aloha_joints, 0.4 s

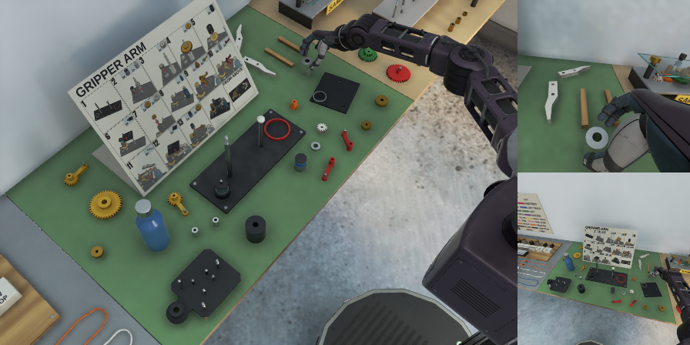R joints 77 43 -88 50 85 -34 44, 695 -313 50, 20 42 -88, 89 -45 -1, 44, tips 13 11 104, 20 67 105, 5 68 105, -8 34 55, -18 33 50. Torso joints 556. Base. Camera 121 480 1022, 37 -38 -85, -72 -69 0
[1.351, 0.756, -1.536, 0.871, 1.490, -0.597, 0.767, 0.54, 0.013, 0.011, 0.104, 0.020, 0.067, 0.105, 0.005, 0.068, 0.105, -0.008, 0.034, 0.055, -0.018, 0.033, 0.050, 0.556, 0.000, 0.000, 0.000]

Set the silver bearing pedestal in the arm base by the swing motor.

[1.328, 0.745, -1.531, 0.853, 1.490, -0.576, 0.758, 0.55, 0.013, 0.011, 0.104, 0.020, 0.067, 0.105, 0.005, 0.068, 0.105, -0.008, 0.034, 0.055, -0.018, 0.033, 0.050, 0.556, 0.000, 0.000, 0.000]
